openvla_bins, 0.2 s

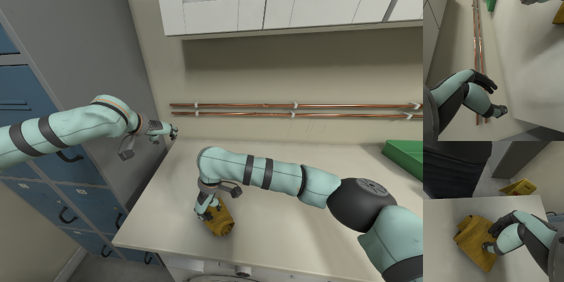R 8 229 453, 43 63 64, -79 61 -8, 21, tips 13 23 105, 18 56 105, 3 56 106. L -162 -5 490, -18 39 90, -88 34 -33, 39, tips 12 -13 105, 18 -65 105, 3 -65 106. Base. Head 15 24. Camera 481, -4 -84 -54

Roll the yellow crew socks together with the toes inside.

129 128 129 126 126 132 88 128 127 128 128 130 128 128 129 128 128 128 128 128 128 128 124 128 128 128 128 128 128 128 128 128 128 128 128 128 128
